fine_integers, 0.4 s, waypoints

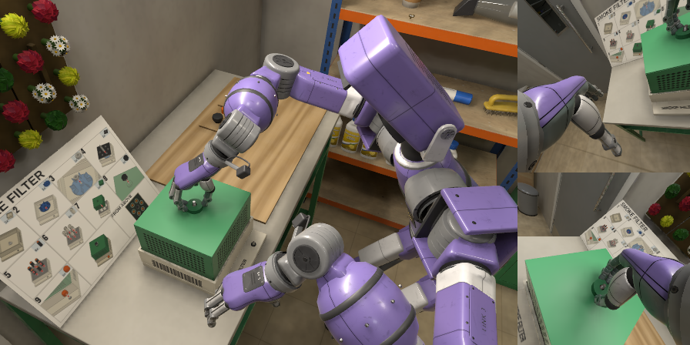R 596 -12 187, 1 -1 -100, 100 8 1, 30, tips 15 25 124, 23 70 125, 6 69 125, -10 43 56. L 504 253 202, 0 0 -100, -100 0 0, 96, tips 15 12 123, 21 -106 124, 4 -106 125, -13 -107 122. Base. Camera 536 566 882, -11 -69 -72, -99 11 4
59602,-1219,18682,21270,22934,56,2951,1496,2493,12413,2349,7018,12487,648,6869,12547,-1012,4289,5559,50361,25320,20222,22217,-22205,7,9600,1508,1203,12308,2107,-10567,12423,400,-10621,12530,-1251,-10690,12154,0,0,0

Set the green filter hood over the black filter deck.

59451,-1847,19891,20790,23335,143,3466,1457,2213,12410,2342,7365,12499,633,7202,12565,-1008,4218,5621,50356,25316,20223,22222,-22199,18,9600,1508,1203,12308,2107,-10567,12423,401,-10620,12530,-1251,-10690,12154,12,3,1
